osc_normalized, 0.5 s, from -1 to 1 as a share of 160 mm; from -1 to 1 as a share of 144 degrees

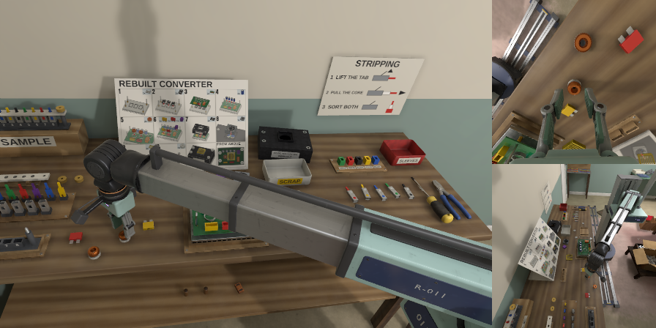R 763 -427 48, 0 0 -100, 71 -71 0, 38. Base. Camera 595 152 753, -18 -74 -64, -98 16 9

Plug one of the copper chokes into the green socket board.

[0.002, 0.002, -0.073, 0.001, 0.001, 0.000, 0.22, 0.000, 0.000, 0.000]
